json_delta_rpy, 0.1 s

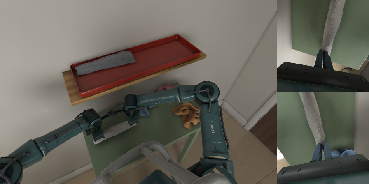R 497 -111 83, 21 0 -98, 98 1 21, 9. L 495 66 83, 20 1 -98, -98 0 -20, 5. Base. Camera 53 44 836, 60 -29 -75, -44 -90 -1

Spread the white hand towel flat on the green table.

{"right": {"position": {"x": 1.7, "y": -0.1, "z": 4.2}, "rotation": {"roll": -0.1, "pitch": -1.2, "yaw": 0.0}, "grip": 0.07}, "left": {"position": {"x": 1.6, "y": 0.1, "z": 4.4}, "rotation": {"roll": -0.1, "pitch": -1.1, "yaw": 0.1}}}
